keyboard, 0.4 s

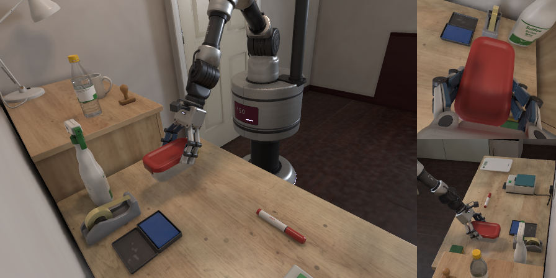R -140 431 652, -41 83 -37, -67 0 74, 97. Camera 531, -5 51 86, 100 9 0

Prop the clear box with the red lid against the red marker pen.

> d54 r1 s46 i1 e1 l2 x13
